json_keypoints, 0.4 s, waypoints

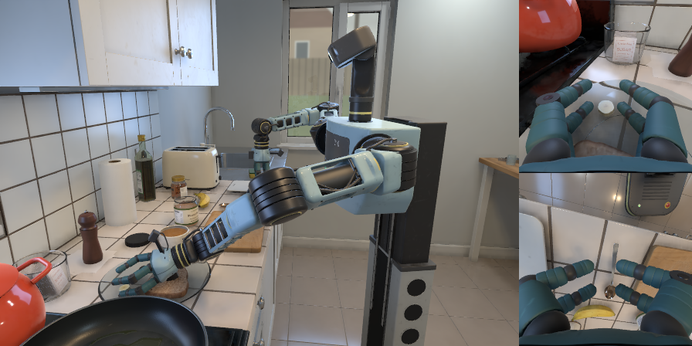R 282 -419 114, 1 0 -100, 0 100 0, 24, tips 19 -20 109, 19 20 109, -19 20 109, -19 -20 109. L 685 150 33, 94 13 -32, 14 -99 0, 36, tips 19 26 131, 19 -26 131, -19 -26 131, -19 26 131. Base. Camera 428 892 489, -10 -96 -25, -99 11 0
{"right": {"points": [281.0, -419.3, 233.6, 281.6, -440.9, 113.6, 281.7, -397.2, 113.7], "thumb": [18.6, -20.3, 108.8], "index": [18.6, 19.6, 108.7], "middle": [-18.6, 20.1, 108.9], "ring": [-18.6, -19.7, 109.2]}, "left": {"points": [572.4, 134.4, 71.1, 688.7, 122.3, 32.5, 681.2, 177.5, 32.7], "thumb": [18.6, 26.2, 130.7], "index": [18.6, -25.8, 130.8], "middle": [-18.6, -25.8, 131.3], "ring": [-18.6, 25.8, 130.9]}, "base": [0.0, 0.0, 0.000]}

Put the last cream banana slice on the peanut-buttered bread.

{"right": {"points": [281.2, -419.1, 233.4, 282.1, -440.8, 113.4, 282.3, -397.0, 113.5], "thumb": [18.6, -20.1, 108.9], "index": [18.6, 19.6, 108.6], "middle": [-18.6, 20.7, 108.9], "ring": [-18.6, -19.9, 109.3]}, "left": {"points": [573.0, 135.1, 72.2, 688.5, 126.0, 32.7, 682.4, 173.3, 32.9], "thumb": [18.6, 22.2, 130.7], "index": [18.6, -21.8, 130.8], "middle": [-18.6, -20.8, 131.3], "ring": [-18.6, 20.7, 130.9]}, "base": [-0.2, 0.0, 0.000]}
